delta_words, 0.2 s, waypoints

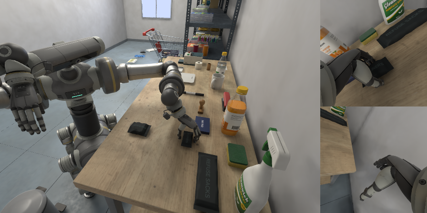R -370 319 382, 0 100 0, 50 0 -87, 81, tips 13 -10 103, 18 89 104, 3 90 105, -11 90 102, -24 88 86. L 124 516 493, -4 98 -17, -96 0 27, 54, tips 13 -6 105, 17 -73 106, 4 -73 105, -10 -73 102, -23 -75 92. Camera 535, 0 57 82, 100 -1 0

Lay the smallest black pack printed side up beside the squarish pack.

R right 0 L down 3 tipaway 0 close 5t500492500i500503500m500503500r500501500l500500500
